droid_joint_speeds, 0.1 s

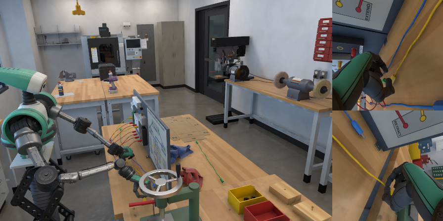R joints 24 50 -27 86 18 -59 16, 545 -457 49, 0 -46 -89, 100 -1 0, 0, tips 18 38 106, 20 51 108, 7 44 65, -10 42 58, -21 41 53. L joints 58 -7 -84 52 9 -99 66, 516 18 27, -10 57 -81, -96 -26 -6, 7, tips 18 -31 106, 18 -63 108, 6 -43 74, -10 -40 67, -21 -39 60. Torso joints 383. Base. Camera 378 -1476 854, 27 91 -31, 96 -29 -4

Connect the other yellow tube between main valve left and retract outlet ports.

[0.00, 0.00, 0.00, 0.01, 0.00, -0.01, 0.00, 1.00, 0.000, 0.000, 0.000, 0.000, 0.000, 0.000, 0.000, 0.000, 0.000, 0.000, 0.000, 0.000, 0.000, 0.000, 0.000, 0.09, -0.33, -0.10, -0.71, 0.25, 0.08, 0.25, 0.93, 0.000, 0.000, 0.000, 0.000, 0.000, 0.000, 0.000, 0.000, 0.000, 0.000, 0.000, 0.000, 0.000, 0.000, 0.000, -0.001, 0.000, 0.000, 0.00]
